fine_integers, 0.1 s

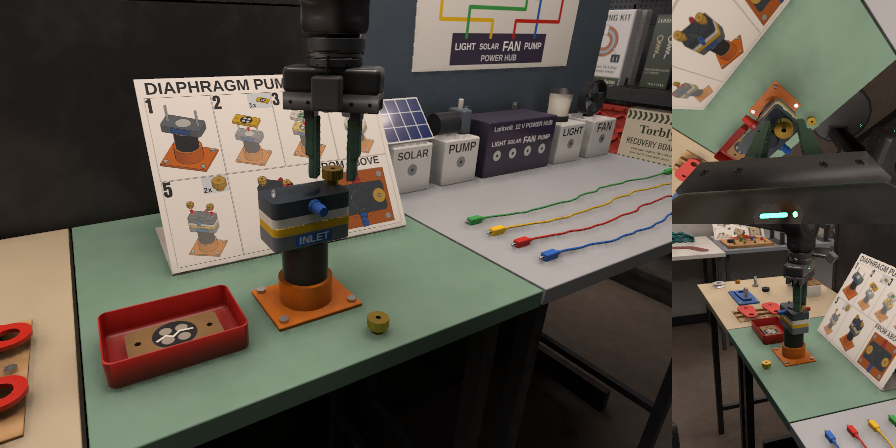R 311 503 180, 0 0 -100, 11 -99 0, 36. Camera -204 329 340, 87 29 -40, 32 -95 1
31073,50266,17970,-31351,-1669,36,3629

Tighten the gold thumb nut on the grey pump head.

31117,50232,18002,-30070,-9077,50,3629
